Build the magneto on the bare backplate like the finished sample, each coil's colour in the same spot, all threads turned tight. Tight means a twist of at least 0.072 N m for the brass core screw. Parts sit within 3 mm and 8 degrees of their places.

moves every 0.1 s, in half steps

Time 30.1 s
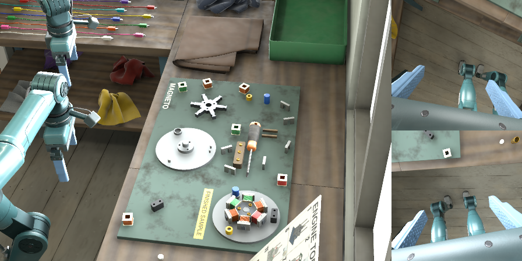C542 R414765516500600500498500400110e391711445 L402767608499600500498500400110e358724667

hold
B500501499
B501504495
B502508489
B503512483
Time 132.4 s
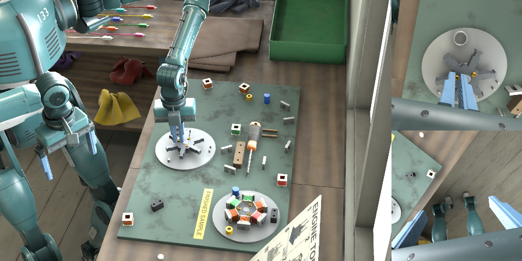C542 R416765513500600500424500435110e347711484 L474813584503600496600497497008e493725650

L498500501501498502510
L500500500501498502508
hold
hold
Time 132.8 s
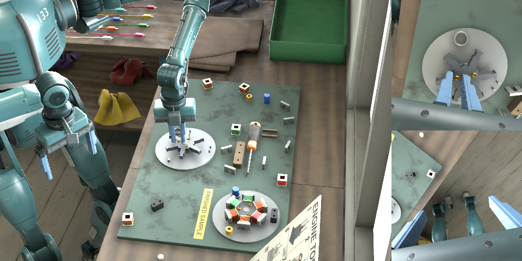C542 R416765513500600500424500435110e347711484 L474813584502600496600498497016e493725650

L500500500500494500500
L500500500504464502500
L501500502508430505500
L500500500506402506500e503500489
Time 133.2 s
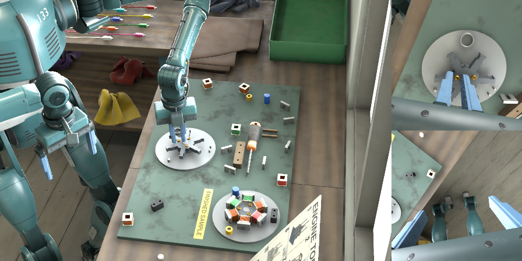C542 R416765513500600500424500435110e347711484 L474813584501600499598499522016e493726649

L500500500502386503500
L502500499500380500500
L501502502500378500500
L500500500500378500500
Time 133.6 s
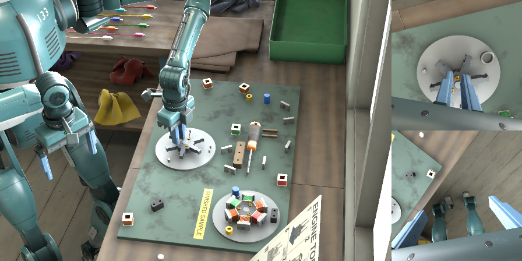C542 R416765513500600500424500435110e347711484 L474813584500600500549500587016e493727649

L500500500500378500500e499504503
L500500500500378500500
L500500500499378498500
L500502500500378500500
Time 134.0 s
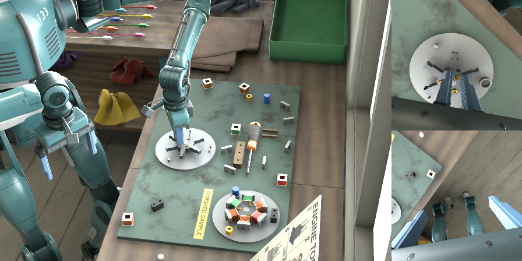C542 R416765513500600500424500435110e347710484 L474813584500600500464500593016e493728650

L500500500500378500500e500502500
L500500500500378500500
L500500500500378500500
L498502501501376502500
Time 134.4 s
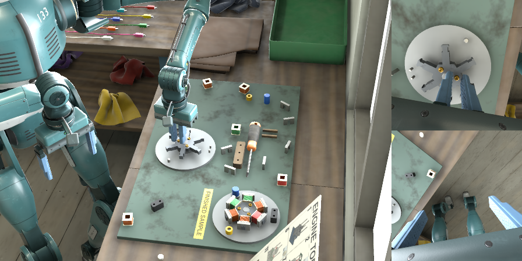C542 R416765513500600500424500435110e347710484 L474813584500600501405500532016e493730650

L500500500500378500500e499506503
L500500500500378500500
L500500500500378500500
L500500500500378500500e499504503
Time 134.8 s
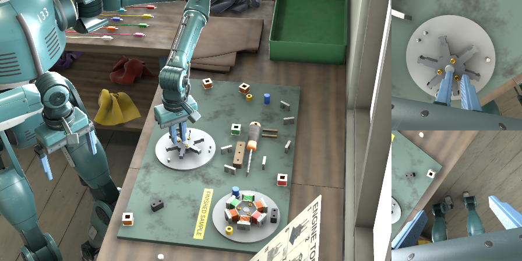C542 R416765513500600500424500435110e347711484 L474813584500600501415500448016e493732651

L500500500500378500500
L500500500500378500500
L500500500500378500500
L500500500499378498500e499502503
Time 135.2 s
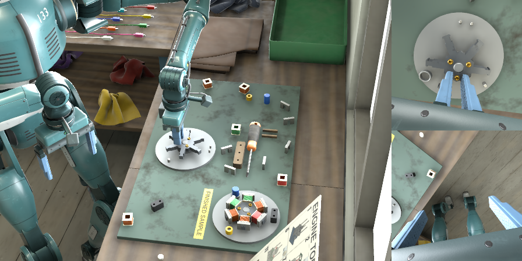C542 R416765513500600500424500435110e347711484 L474813584500600501486501401016e492733652

L500500500500380500500
L500500500500390500500
L500500500500408500484
L500500500500446500500
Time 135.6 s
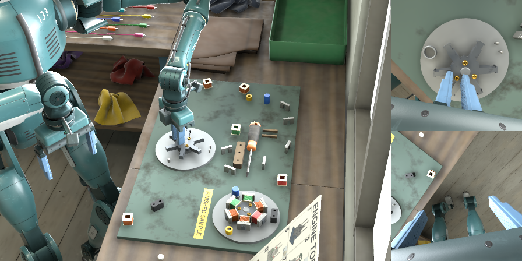C542 R416765513500600500424500435110e347711484 L474813584500600501559501419014e492734652

L500500500500480500500
hold
L500500500500506500500
L500500500500534500500
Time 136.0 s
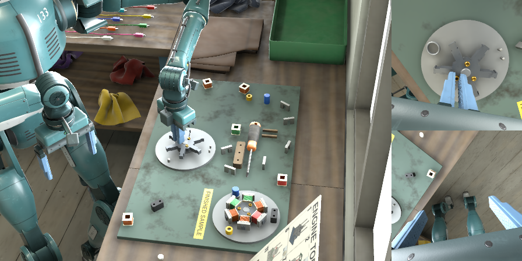C542 R416765513500600500424500435110e347711484 L474813584500600501565501424007e492734652

L500500500500566500500e502492496
L500500500500592500500
L500500500500608500500
L500500500500614500500
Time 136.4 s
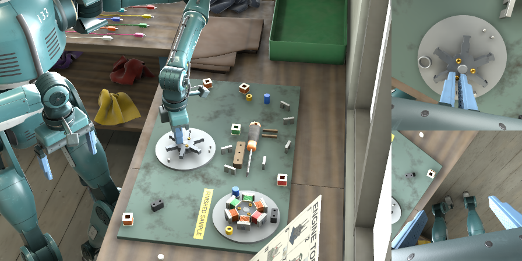C542 R416765513500600500424500435110e347711484 L474813584500600501511501401007e492733652

L500500500500616500500e502490496
L500500500500614500500
L500500500500616500500
L500500500500616500500
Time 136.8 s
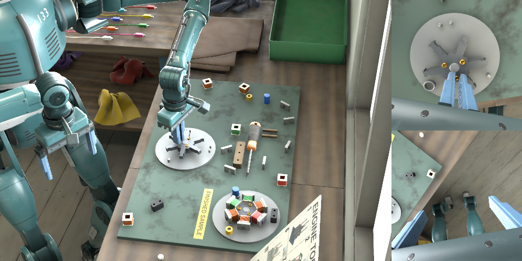C542 R416765513500600500424500435110e347711484 L474813584500600500434500425007e493732651

L500500500500616500500e501492494
L500500500502614499500
L501500502502614499500
L501500502500616500500
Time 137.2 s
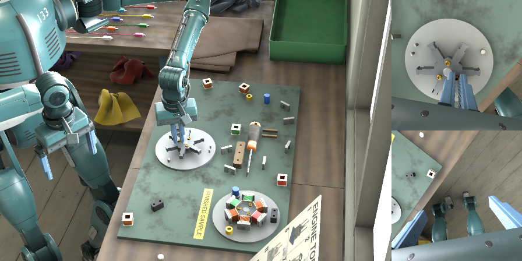C542 R416765513500600500424500435110e347711484 L474813584500600501400500497007e493731650

L501500502500616500500e501492497
L501500502500614500500
L501500502502614499500
L501500502502616499500e501494494
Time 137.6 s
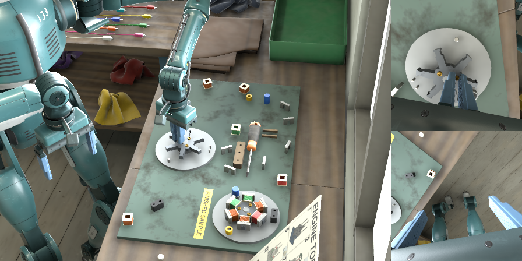C542 R416765513500600500424500435110e347711484 L474814584500600500430500572007e493729650

L501500502502616499500
L501500502500616500500
L501500502500616500500e501490494
L500500500502614499500
